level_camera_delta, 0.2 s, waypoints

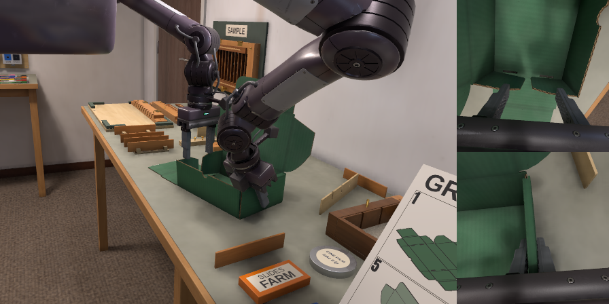R 99 367 782, 36 86 36, 69 1 -72, 12. L -60 309 939, 1 100 0, -69 0 -72, 70. Base. Camera 394, 2 31 95, 100 -7 0

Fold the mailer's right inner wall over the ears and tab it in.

R501505499499500499488 L499508499500500501501 B500500500
